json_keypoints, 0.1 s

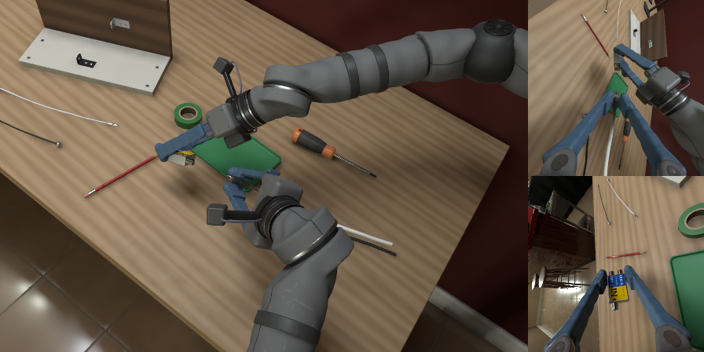R 750 97 106, 56 52 -64, 9 -81 -58, 34. L 597 93 150, 75 -33 -58, 23 -69 69, 11. Camera 334 443 796, 30 -50 -81, -76 -64 11
{"right": {"points": [682.2, 35.2, 182.9, 747.6, 119.0, 121.0, 752.2, 75.5, 90.1]}, "left": {"points": [507.4, 132.5, 219.3, 600.8, 82.4, 161.0, 593.7, 103.7, 139.6]}}

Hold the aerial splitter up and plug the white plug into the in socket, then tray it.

{"right": {"points": [690.0, 5.6, 190.3, 752.4, 82.7, 122.0, 752.3, 68.1, 108.3]}, "left": {"points": [516.9, 106.6, 230.0, 611.9, 59.5, 172.9, 605.2, 69.9, 156.8]}}
